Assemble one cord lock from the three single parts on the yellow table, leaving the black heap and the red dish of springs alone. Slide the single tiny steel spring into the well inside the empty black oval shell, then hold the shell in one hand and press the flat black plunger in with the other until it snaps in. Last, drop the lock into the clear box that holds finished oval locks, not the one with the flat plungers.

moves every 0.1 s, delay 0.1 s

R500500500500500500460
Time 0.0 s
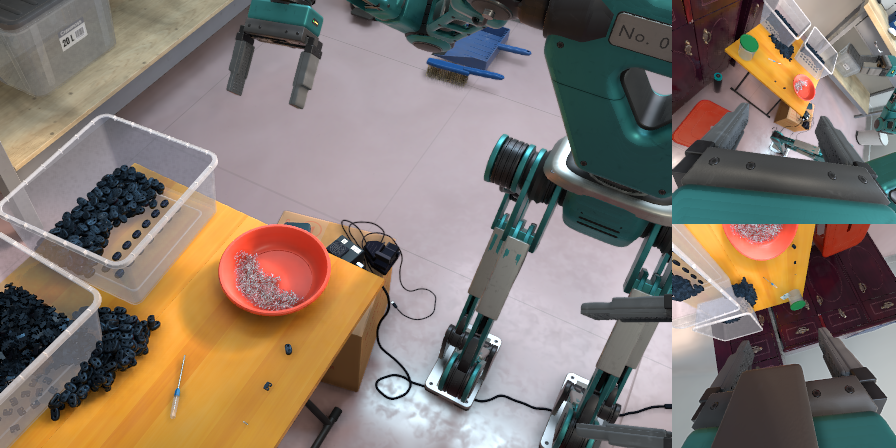C549 R475651438474566430588487455094e543659500 L556634322433563539514459590094e656633316

R501505496501498501460
R502513489502494502460
R502518486503489504460
R501519486505486505460
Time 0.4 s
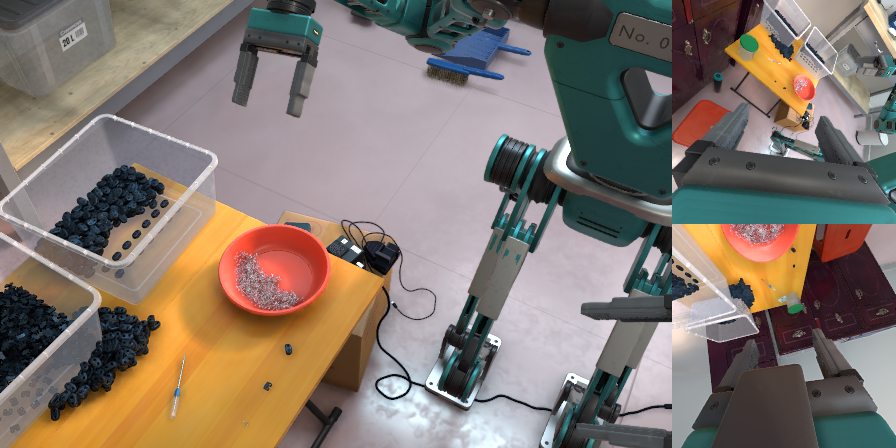C549 R475654434477568430591489460074e543660499 L556634322433563539514459590094e656633316

R501518486506484506460
R501517487506483506500
R501517487505483506500
R501517487505483506500
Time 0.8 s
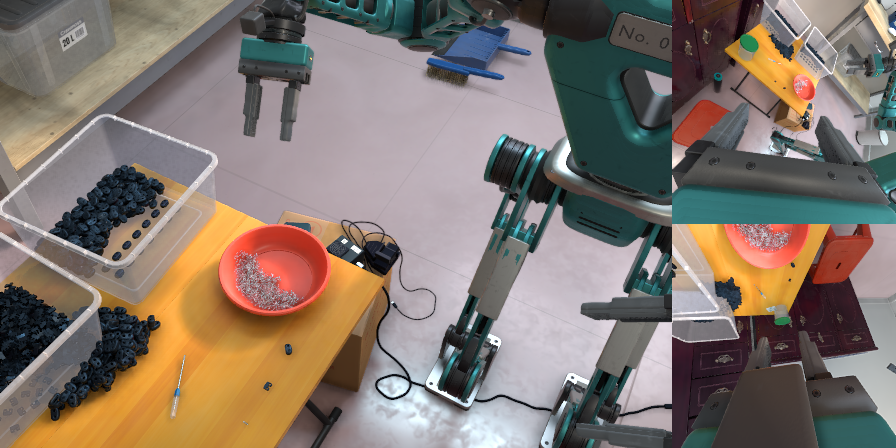C549 R476662428488572432599500483038e539659499 L556634322433563539514459590094e656633316

R501517487506483506500
R500517487506484506500
R500517486505484506500
R501517486505483506500
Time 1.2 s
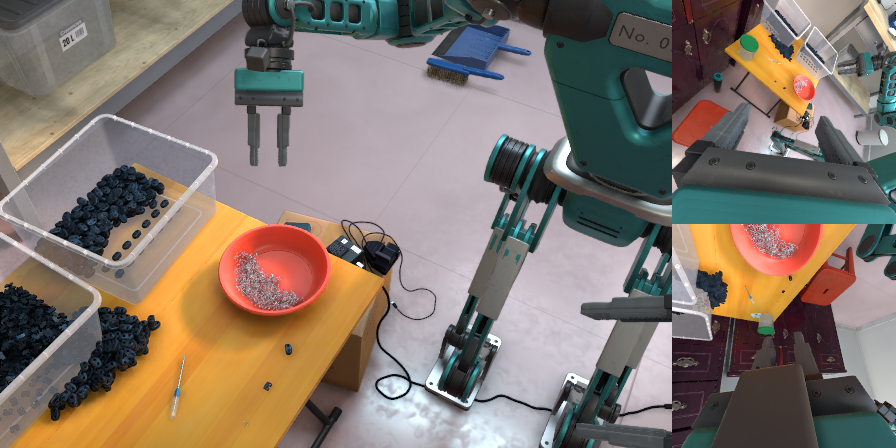C549 R476670423499577436599510509029e532657499 L556634322433563539514459590094e656633316

R501517487506483506500
R501517487506484506500
R501517486505484506500
R501517486505483506500
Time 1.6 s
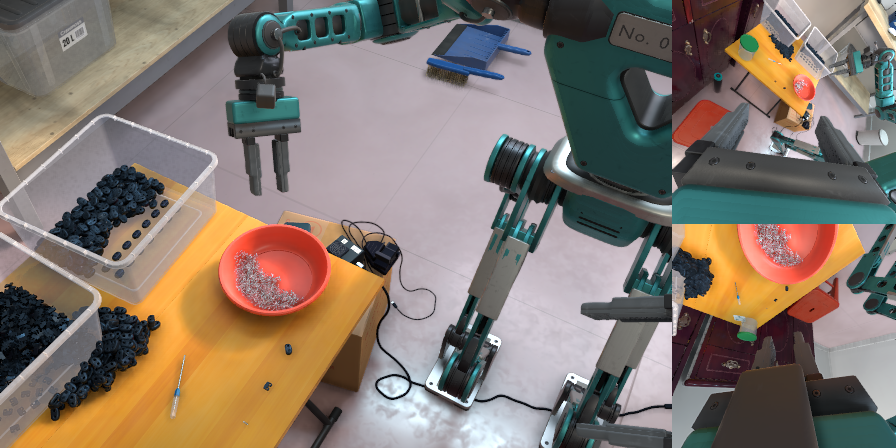C549 R476678416507583444592516535029e524654497 L556634322433563539514459590094e656633316

R501517486505483506500
R501517486506484506500
R501517486506484506500
R501517486505484506500
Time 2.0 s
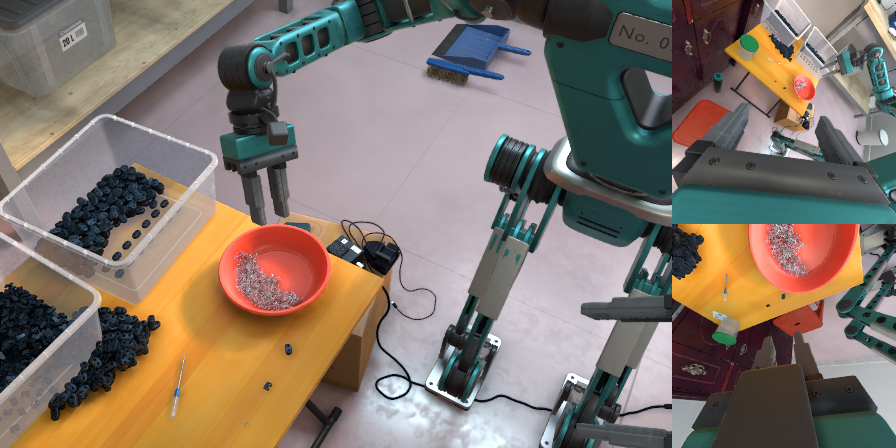C549 R477685410512588454578520559029e515651494 L556634322433563539514459590094e656633316

R501518487505483506500
R501518486505483506500
R501517486506484506500
R501517486506484506500e483497481
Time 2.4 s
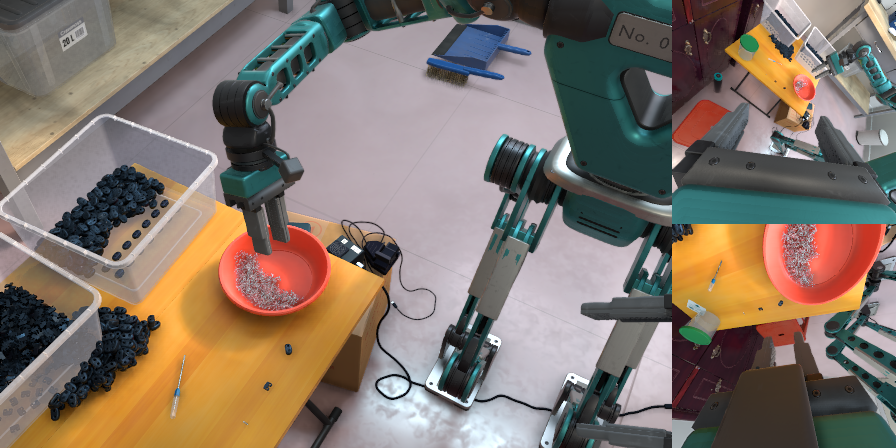C549 R477694404515593465559520578029e505647489 L556634322433563539514460590094e656633316

R501517486505483506500
R502518486505483506500
R502518486505484506500
R502518486505484506500
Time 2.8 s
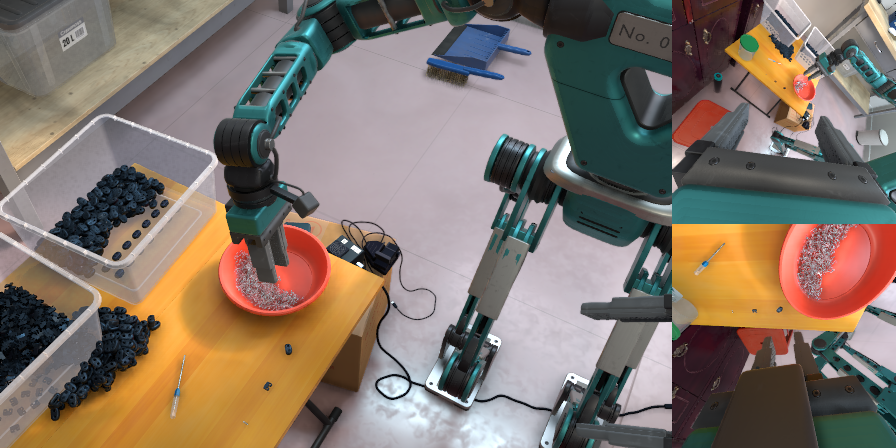C549 R477701398513596477535517592029e498646480 L556634322433563539514460590094e656633316

R502519487505483506500
R502519487505483506500
R503519488505483506500
R502519488506483506500
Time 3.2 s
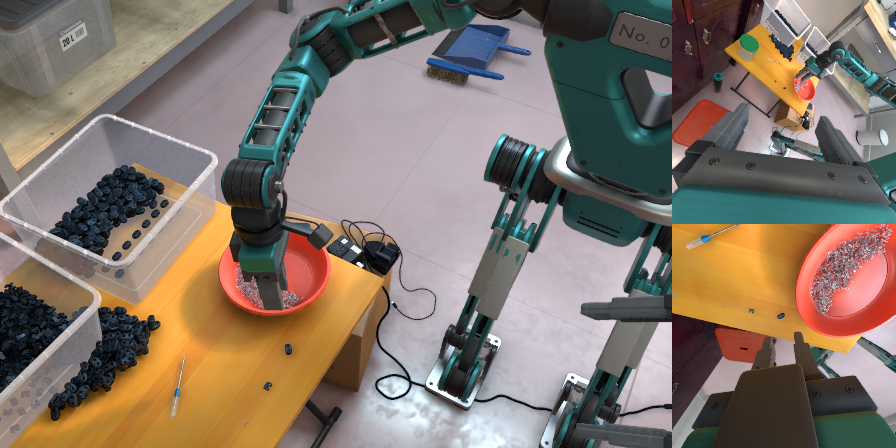C549 R478710392509599488509511599029e496650470 L556634322433563539514459590094e656633316

R502520489506484506500
R502521489505484506500
R502520492504487505500e505511484
R501519494503492503500e506510488
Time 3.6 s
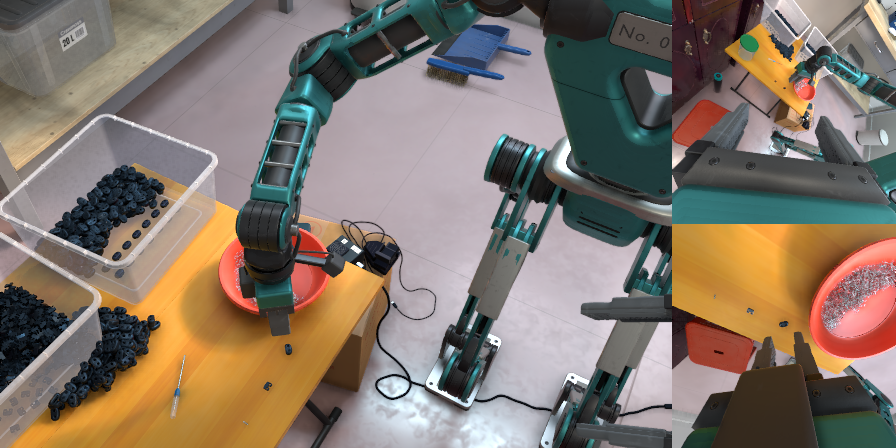C549 R479719387502600498484502599029e496654460 L556634322433563539514459590094e656633316

R501514497501496501500
hold
hold
R500500500
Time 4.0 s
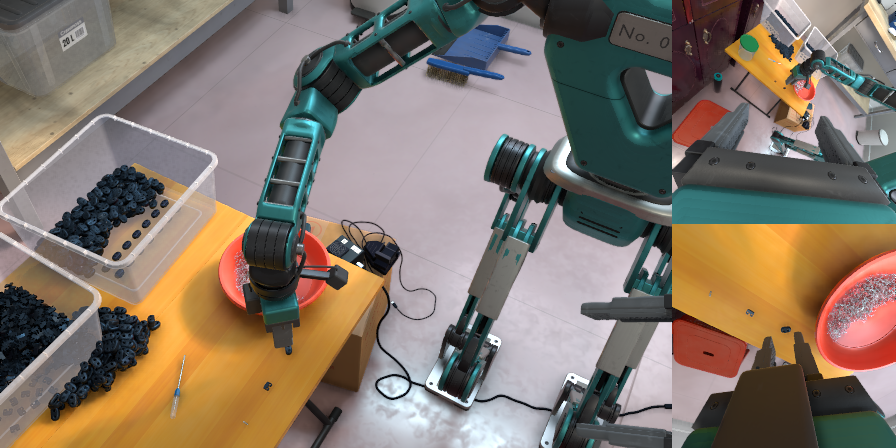C549 R479723386500600500478500598029e498657457 L556634322433563539514459590094e656633316

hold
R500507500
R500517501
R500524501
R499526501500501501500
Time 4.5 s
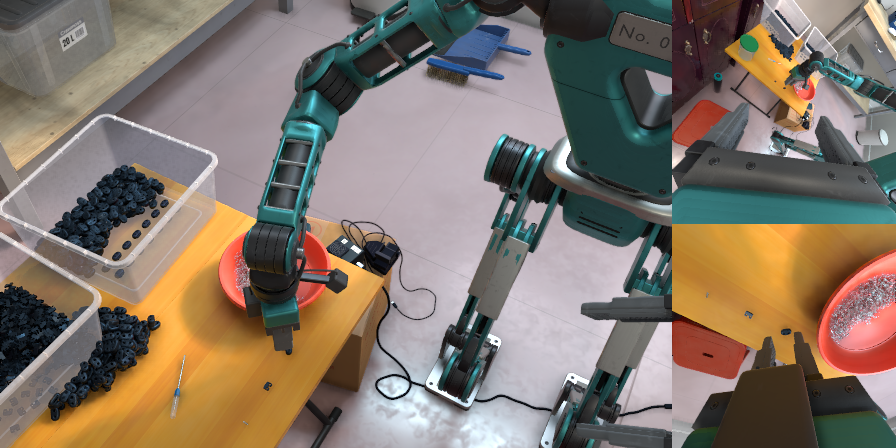C549 R479727386501600500478500598029e498658456 L556634322433563539514459590094e656633316

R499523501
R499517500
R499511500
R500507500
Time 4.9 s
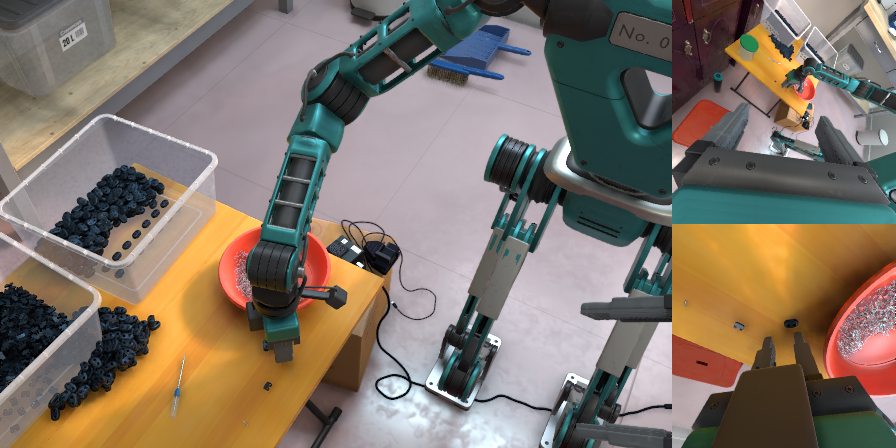C549 R479737387500600500479500598029e501661454 L556634322433563539514459590094e656633316

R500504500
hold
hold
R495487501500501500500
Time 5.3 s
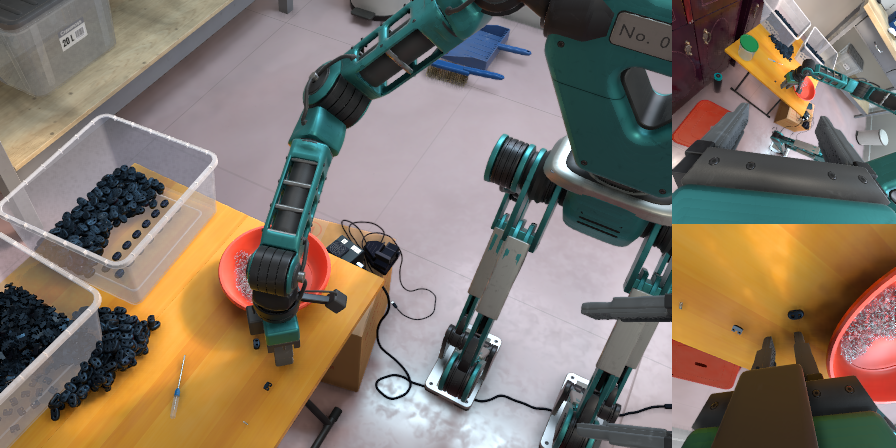C549 R479738387500600500479500598029e501661453 L556634322433563539514460590094e656633316

R488472502500502500500e492492507
R478463503500503500500e489488506
R474466504500504499500
R476480503
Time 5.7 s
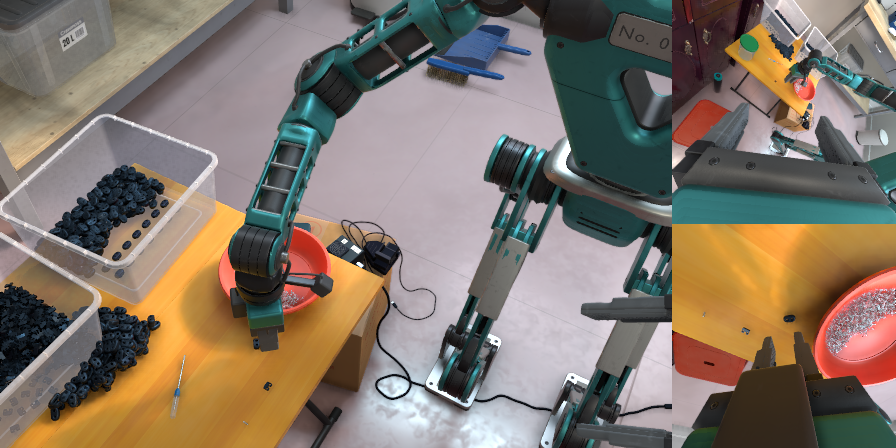C549 R472726388500600500483500599029e498658455 L556634322433563539514459590094e656633316

R483496503500501500500
R491502502
hold
hold
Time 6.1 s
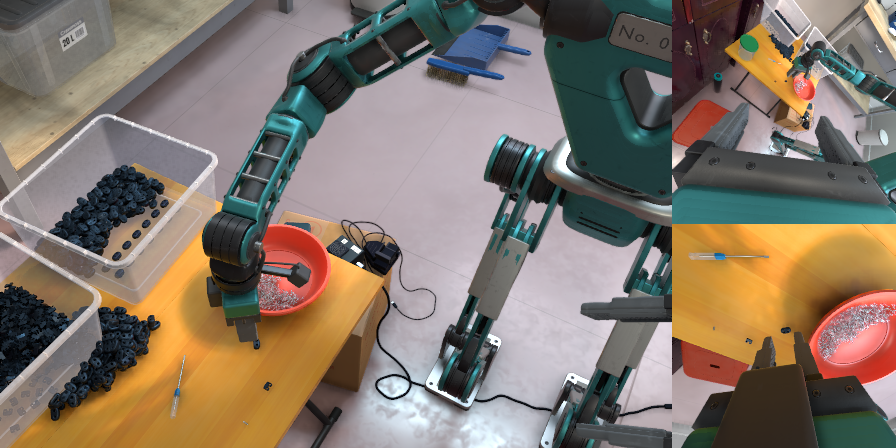C549 R466724389500600500485500599029e495655455 L556634322433563539514459590094e656633316

hold
R499510501500501500496
R498521501500502500500
R497526502
R497525501500501500500
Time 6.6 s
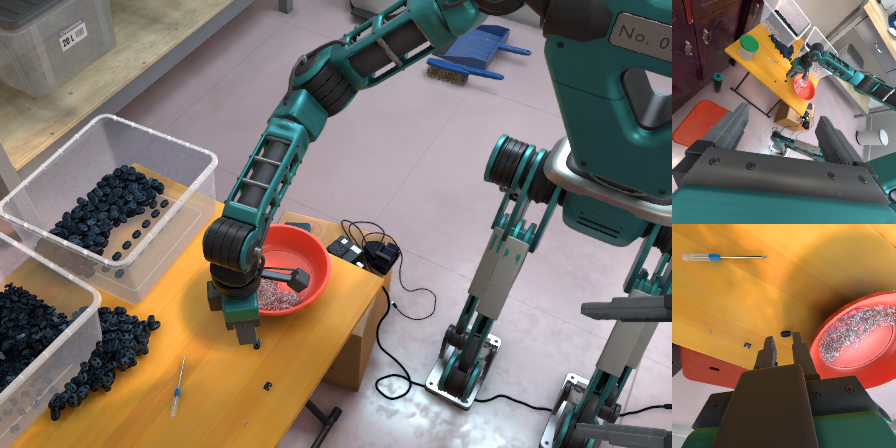C549 R466728389500600500486500599025e496656454 L556634322433563539514459590094e656633316

R498521501
R499515501500501501500
R499509501
R500506500
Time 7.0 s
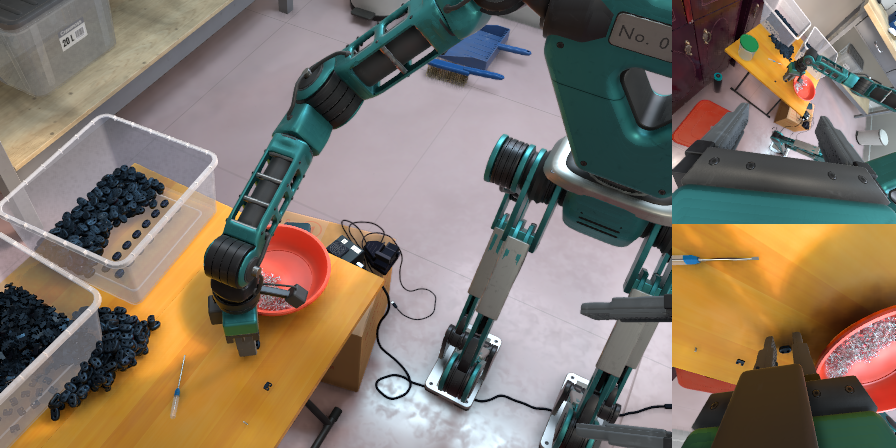C549 R464737390500600500487500599025e498659451 L556634322433563539514459590094e656633316

R500503500
hold
hold
R502502499500500500500
R504501499500500500475
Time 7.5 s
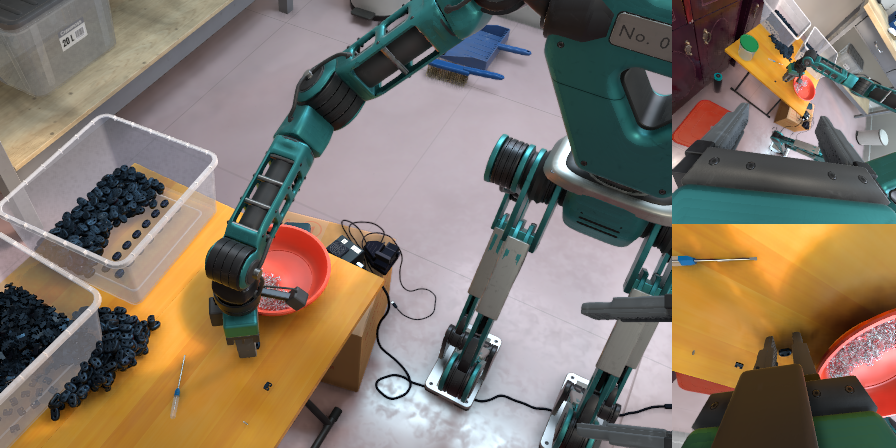C549 R464738390500600500488500599025e498659450 L556634322433563539514459590094e656633316

hold
hold
hold
hold
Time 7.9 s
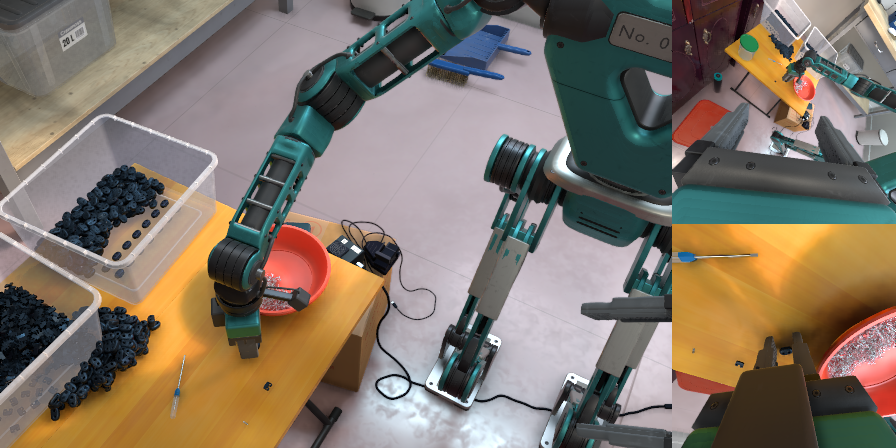C549 R465738389499600500488500599025e499659451 L556634322433563539514459590094e656633316

R501501500
hold
hold
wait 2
R502486498498496502500e499498510
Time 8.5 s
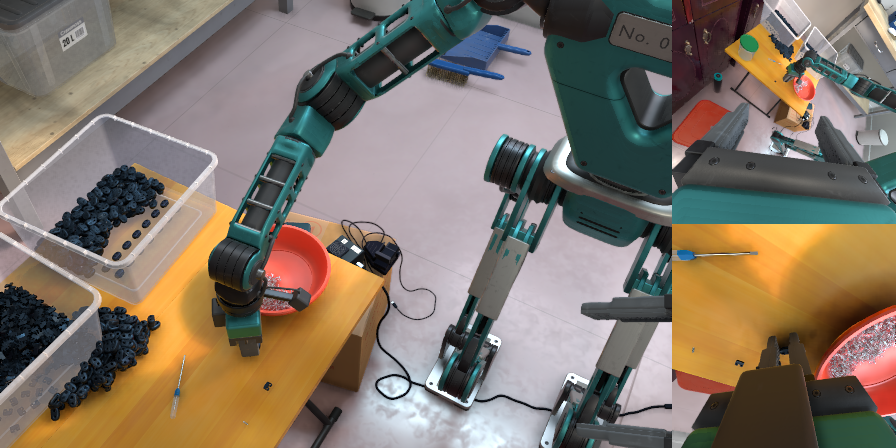C549 R466738389500600500488500599017e499659451 L556634322433563539514459590094e656633316

R503473497496493504500e497494519
R501479498497495503500 Le506490497
R500493499 Le511481495
Le511475494
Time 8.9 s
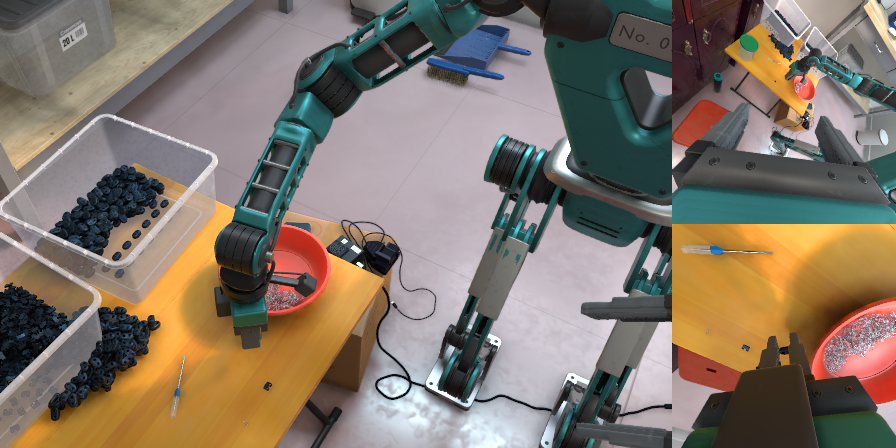C549 R466731388496600496481503598017e498658456 L556634322433563539514460590094e657631316

Le511476495
Le509476496
Le508477497
L500500500500500500460e507479498
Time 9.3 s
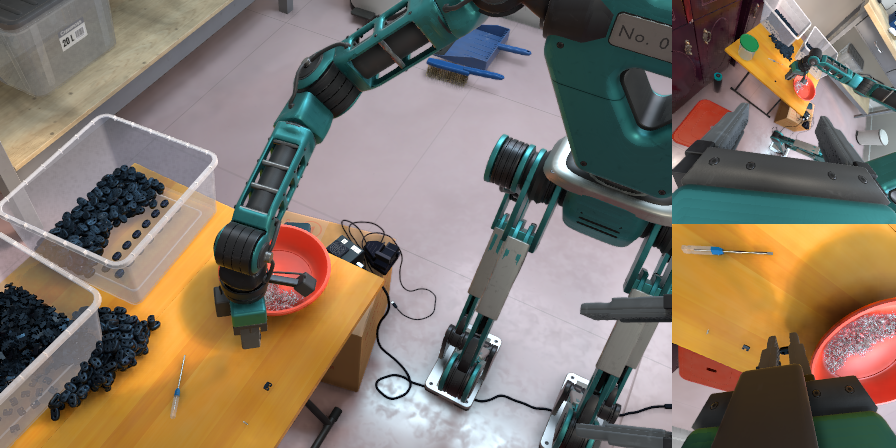C549 R466731388496600496481503598017e498658456 L555634322433563539514459590094e661621314

R502490496497496502500 L498506504501498504460e511491501
R505473491493491506500 L494513509502494510460e515507504
R509463488491487508500 L492519513504492514460
R512461485491486509500 L491520514504491515460
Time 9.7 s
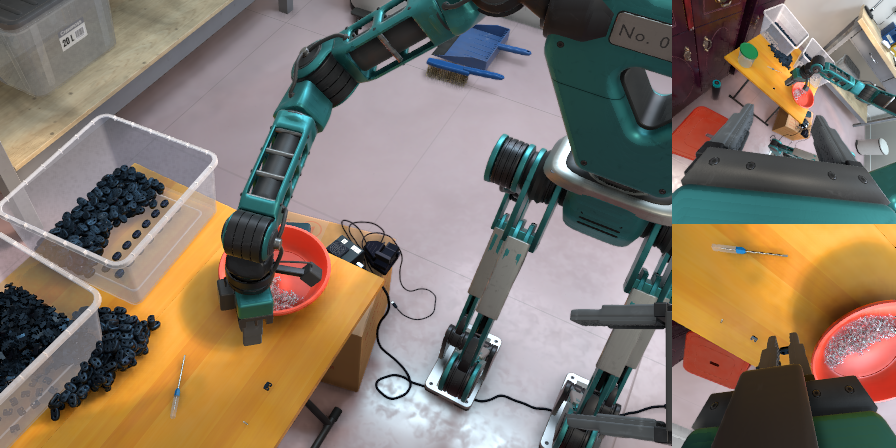C549 R468723386491599489472508596017e497655459 L554637325425555536513459590077e666617314

R513462483491486509500 L491519514504491515460
R514464482491486508500 L490518514504491515460
R515465480491485508500 L488518514504491516462
R516465480491486509500 L488518514504491516500
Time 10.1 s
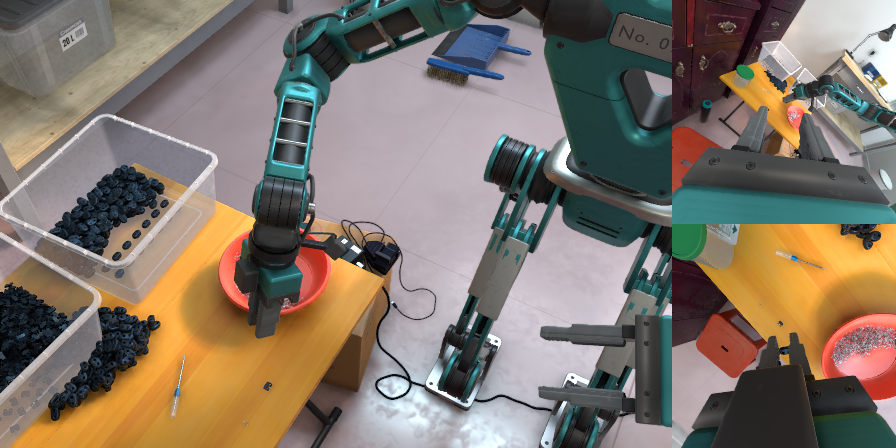C549 R474706378482594473450515585017e494649466 L549646331410534528511456589041e672628318

R517466480491486509500 L487517513504491515500
R517467479491486508500e499497500 L486516513504491515500
R518467478491486508500 L486516512503491515500e490523508
R519468478491486509500 L485516512503491515500e486529512
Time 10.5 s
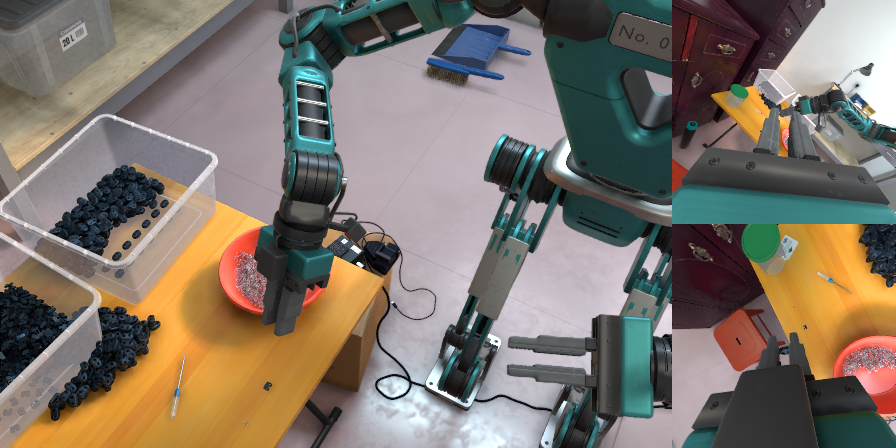C549 R481691369477587456431517570017e492646467 L544653337402511517510452587017e671639322

R520469478491486509500 L484515511504491515500
R520469478491485508500 L483513511504491516500
R520470478491485508500 L481512510504491515500
R521471478491486509500 L479511509504491515500
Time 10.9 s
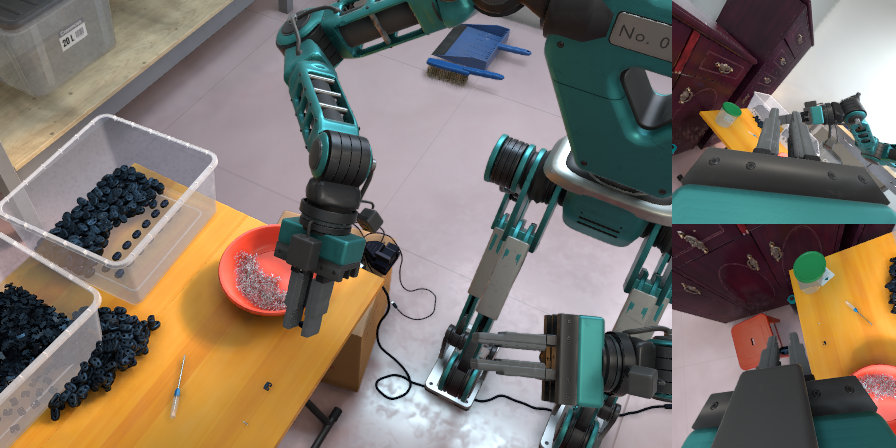C549 R490677359478577440415515551017e491646465 L536660342401487503509450586017e664652328

R523471478491486509500 L478509508504491515500
R523471478491486509500 L477507507504491515500
R524473478491486508500 L475503505503492513500
R526474478490486508500 L473499503503493511500
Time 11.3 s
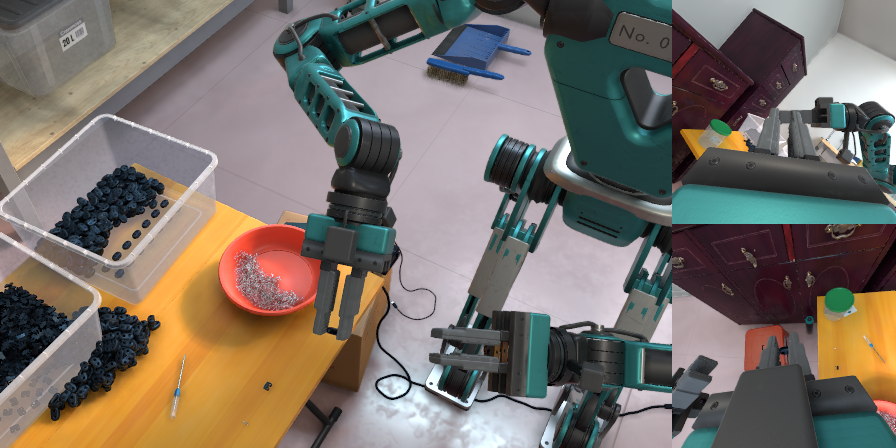C549 R500665349482565426405508530017e490647460 L526663346407466489510447584017e650663337

R527477480492487507500e503509483 L474496500502496507500
R527482484494490506500 L478494499
R521489490496494504500 L486495498500499500500
R509495496 L494498499
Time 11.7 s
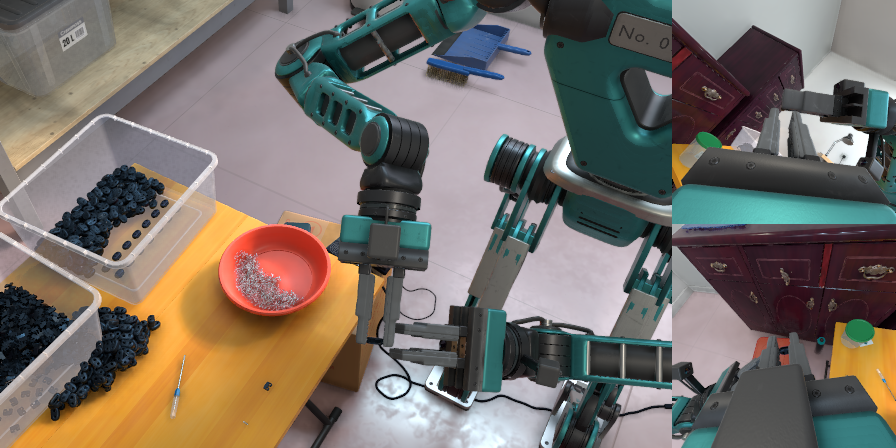C549 R511656341489555417401500513017e491650452 L516661346411458484511446583017e636666342

hold
hold
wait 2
L493496498
R500500500 L487493497
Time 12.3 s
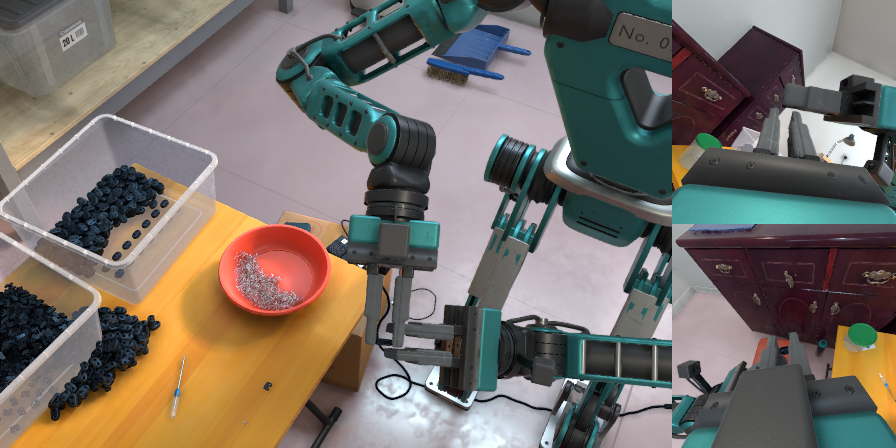C549 R512655341490554417401500512017e492651451 L515661346411458483510446583017e635666343

L487494497
L491496498
hold
hold
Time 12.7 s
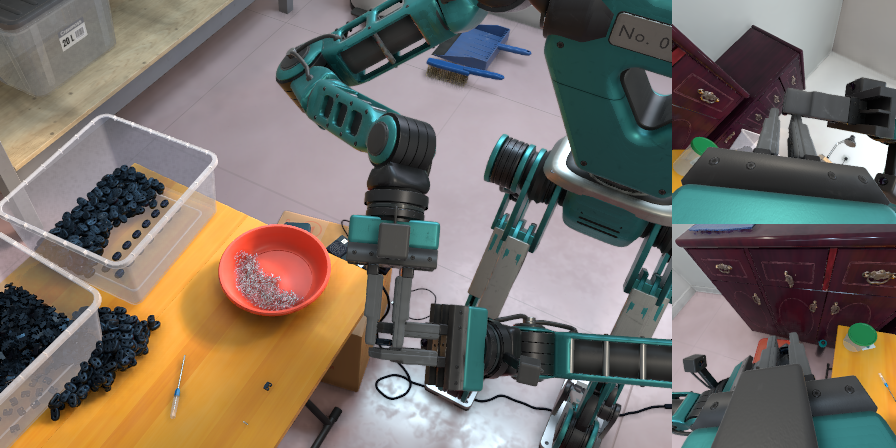C549 R512655341490554417401500512017e492651450 L510659345411458483510446583017e630665343

L500500500
L500500500500500500483
hold
hold
hold
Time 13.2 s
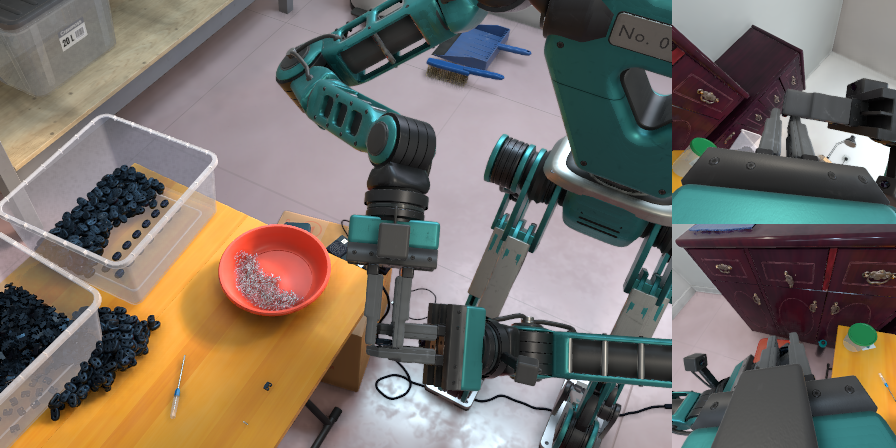C549 R512655341490554417401500512017e492651450 L510659345411458483510446583009e630665343

hold
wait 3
R500500500500500500510
R500500500500500500507
hold
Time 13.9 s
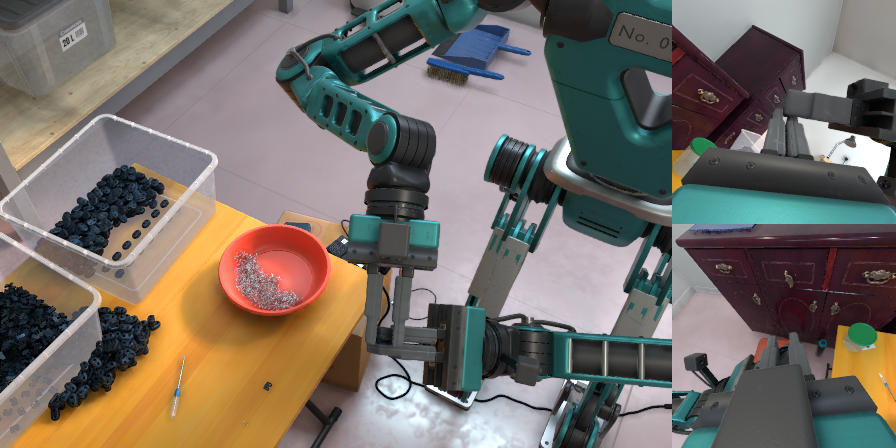C549 R512655341490555417401500512019e492651451 L510659345411458483510446583006e630665343

hold
R500498498
R500493495
R493492494501502499500
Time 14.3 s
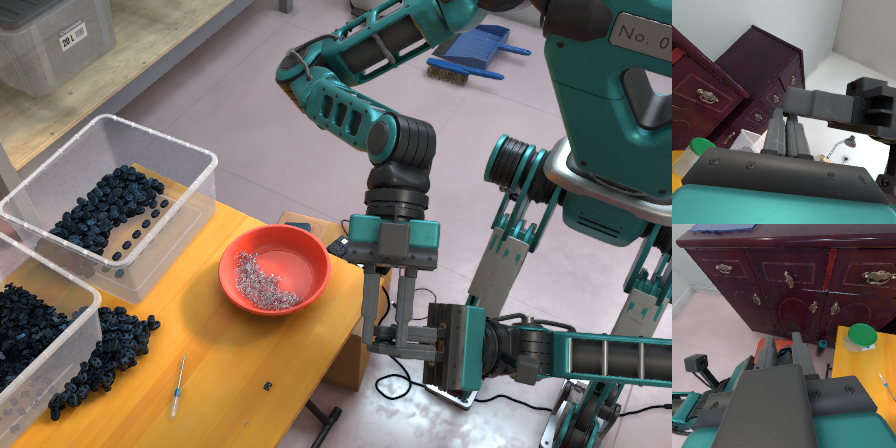C549 R512654340490554417401500512024e492651450 L510658345411458483510446583006e630665343

R480495496502506496500
R472501499503510494489
R471508501504513492500
R473514503504515491500
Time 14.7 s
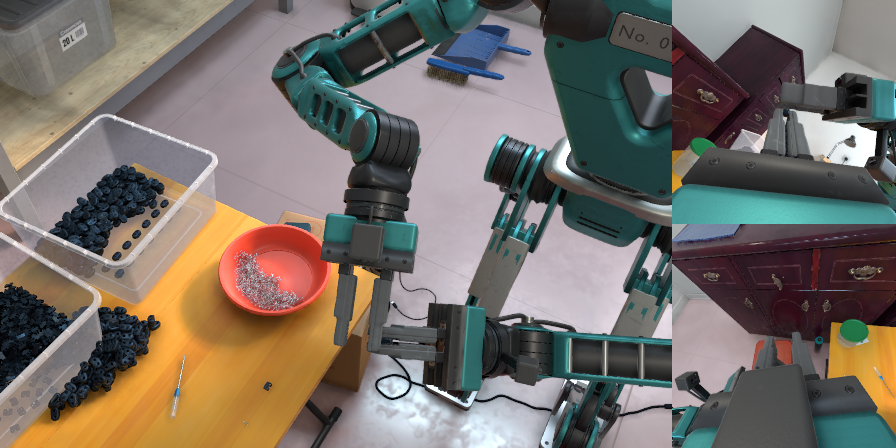C549 R503653339485558420403506523024e490649448 L510659345411458483510446583006e630665343

R475518504504516491500
R477520504505516491500
R479522504505516491500
R481523505505516491500e508510495
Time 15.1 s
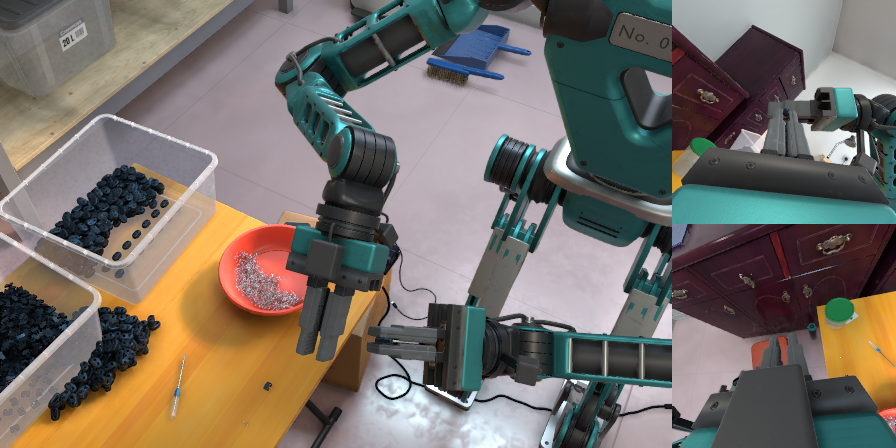C549 R493661341475566429413517546013e492651447 L510659345411458483510446583006e630665343

R482523506505516491500
R483524506505516491500
R484525506505516492500
R485526506504516492500
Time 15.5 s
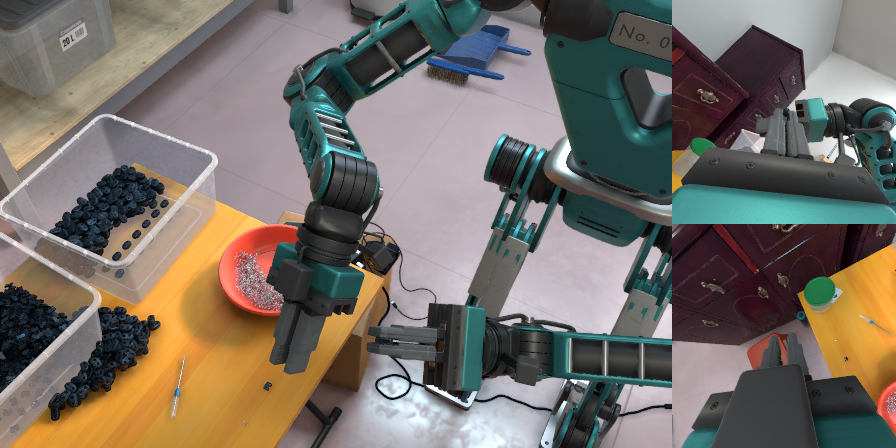C549 R485672343469575441429524567013e494654445 L510659345411458483510446583006e630665343

R486526506504516491500
R486526506505516491500
R487526506505516491500e508509491
R487526507505516491500e508509491
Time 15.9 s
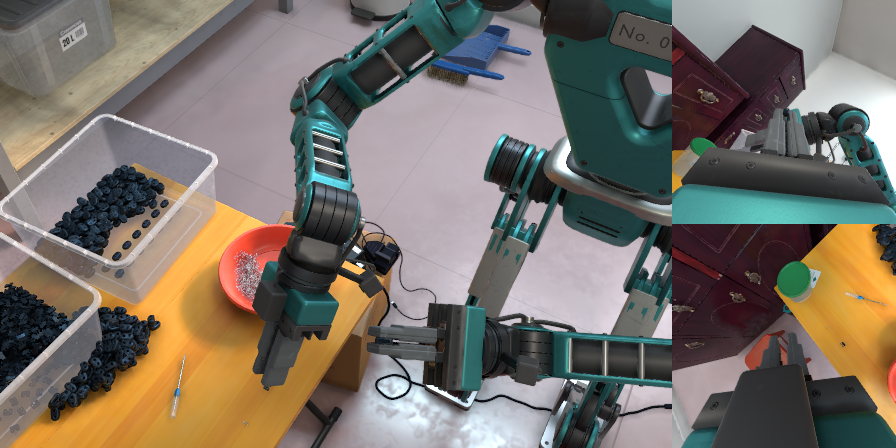C549 R479683346467583454451527583013e497657443 L510659345411458483510446583006e630665343

R488527507505516491500e507507492
R488526506504515491500
R489527507504515491500e501499492
R490527507505516491500e498497492
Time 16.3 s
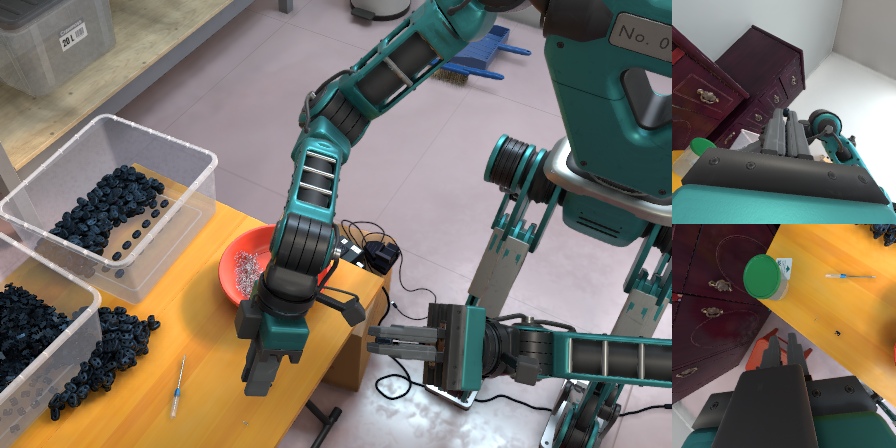C549 R473695349470590468477526594013e500660439 L510658345411458483510446583006e630665343

R490527506505516491500
R491527506505516491500
R492527507504516491500e499496490
R492528507504515491500
